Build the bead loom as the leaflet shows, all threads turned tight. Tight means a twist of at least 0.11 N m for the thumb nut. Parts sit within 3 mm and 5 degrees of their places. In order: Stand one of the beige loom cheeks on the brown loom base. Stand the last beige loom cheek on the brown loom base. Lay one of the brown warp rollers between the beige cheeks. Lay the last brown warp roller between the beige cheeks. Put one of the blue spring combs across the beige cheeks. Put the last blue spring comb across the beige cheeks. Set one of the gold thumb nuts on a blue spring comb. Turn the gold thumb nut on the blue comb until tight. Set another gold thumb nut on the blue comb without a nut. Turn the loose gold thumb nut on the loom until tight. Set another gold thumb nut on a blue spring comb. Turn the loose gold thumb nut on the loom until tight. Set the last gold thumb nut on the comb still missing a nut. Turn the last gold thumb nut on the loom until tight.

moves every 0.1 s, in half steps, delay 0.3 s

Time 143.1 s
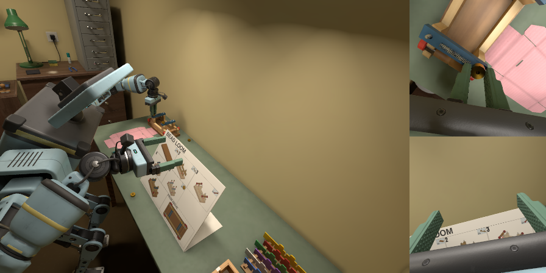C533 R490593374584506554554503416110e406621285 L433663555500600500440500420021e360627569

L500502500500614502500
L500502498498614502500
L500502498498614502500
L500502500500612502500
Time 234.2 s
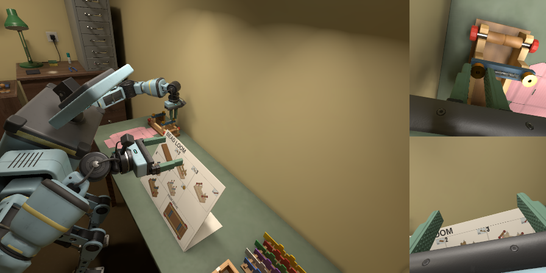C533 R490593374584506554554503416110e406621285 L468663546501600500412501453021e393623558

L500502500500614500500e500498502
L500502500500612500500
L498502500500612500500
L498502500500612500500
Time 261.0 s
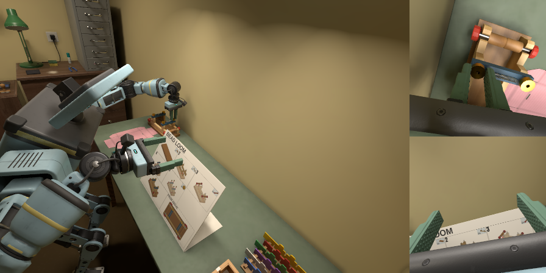C533 R490594374584506554554503416110e406621285 L468664546500600500417501444021e393623558

L500500500500612500500e496498502
L498500500500612500500
L498500500500614500500
L500500500500462500500
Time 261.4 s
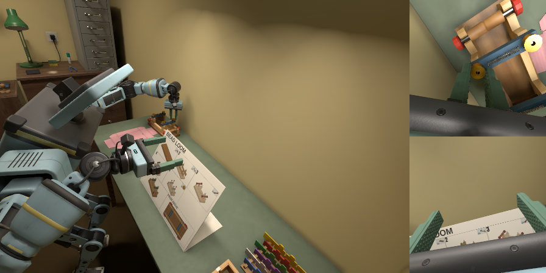C533 R490594374584506554554503416110e406621285 L468664546500600500401500515021e394624558

hold
hold
L500500500500486500500
hold
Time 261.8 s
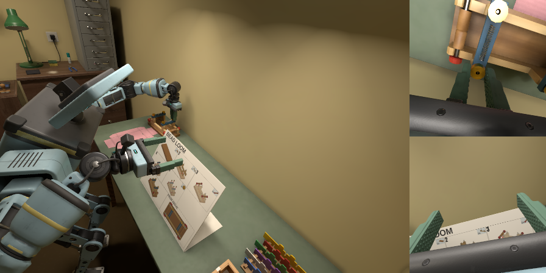C533 R490594374584506554554503416110e406621285 L468664546501600500415500553022e394624558

L500500500500506500500
L498502502500520500500
L498502502500532500500
L498502500500536500500
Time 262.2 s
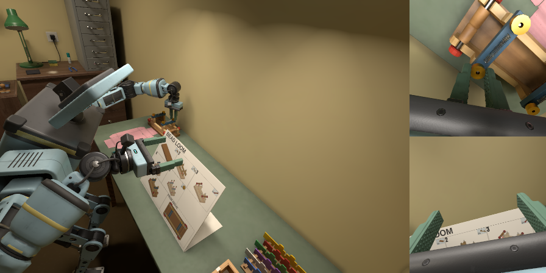C533 R490594374584506554554503416110e406621285 L468664546501600500408500540021e394624558

L498502500500530502500
hold
hold
L498502500500502500511
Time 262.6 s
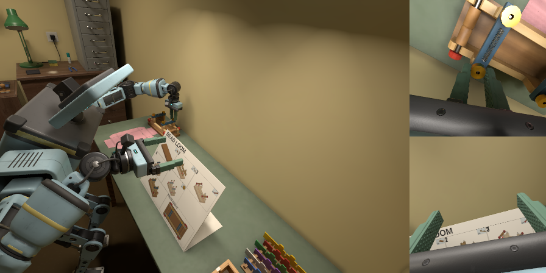C533 R490594374584506554554503416110e406621285 L468664546501600500419501558021e393624558

hold
hold
hold
L500500500
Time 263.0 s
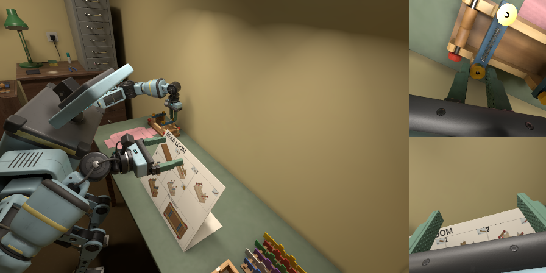C533 R490594374584506554554503416110e406621285 L468664546501600500421500561032e393624558

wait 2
L500472500
L500444496500494498500
L503436478496478490500e496472498
L506444462491460482500e484478505
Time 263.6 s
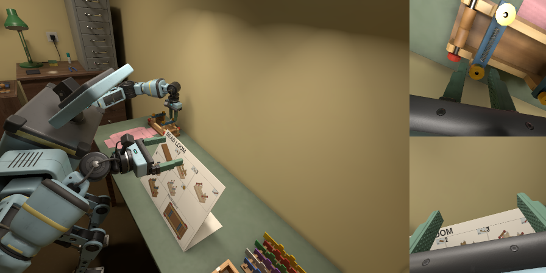C533 R490594374584506554554503416110e406621285 L468662546500600500421500561032e394623558

L508448454489452477500e478486509
L508452450485448475538e480488509
L507452446481448477500
L507452448479448477500
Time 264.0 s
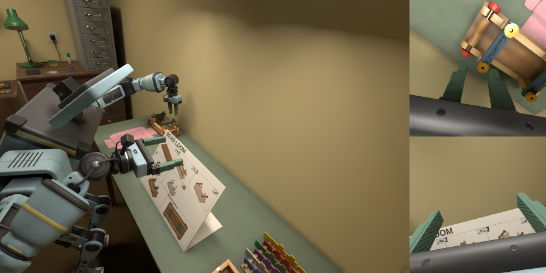C533 R490594374584506554554503416110e406621285 L469649539513599496409513539032e391619559

L507452448477448477500
L507452448473448479500
L507452448469450479500
L507452448469452479500
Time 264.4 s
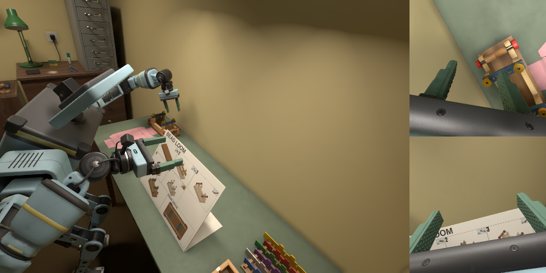C533 R490593374584506554554503416110e406621285 L471639527533594491406533497070e387617560

L507450448467454482500
L507450448463456482500
L507450448461456482500
L505450448459458484500e496484498
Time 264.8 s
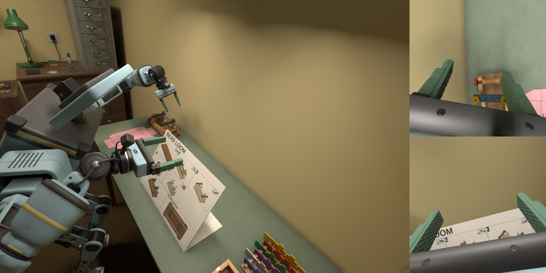C533 R490593374584506554554503416110e406622285 L472629517549586486418541460070e386616561

L505450448457460484500
L506450450455462484500
L505450448453464484500
L506452450453468484500
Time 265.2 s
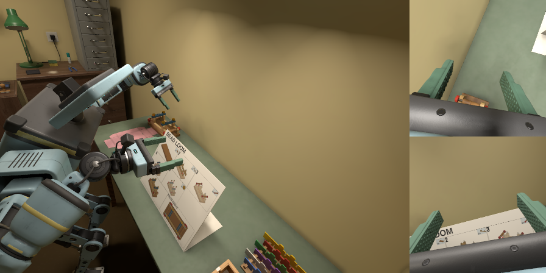C533 R490593374584506554554503416110e406621285 L473617504567571480445530422070e385613560

L504460460459476488500
R500500500 L503472472472482493500
L503486486486490497500
hold
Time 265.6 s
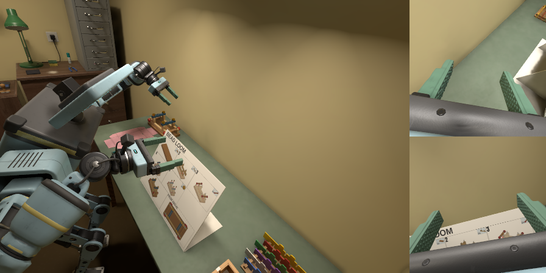C533 R490594374584506554554503416110e406621285 L474606493579556476467506406070e387611559

L500500500
hold
hold
hold
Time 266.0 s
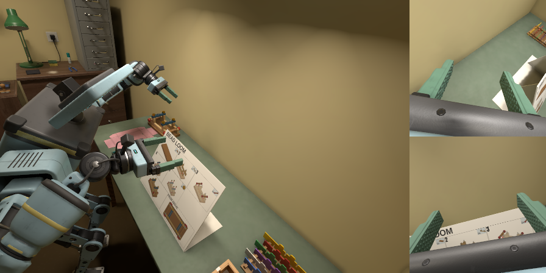C533 R490594374584506554554503416110e406621285 L475604491581553476472500404070e388611558

hold
hold
hold
hold
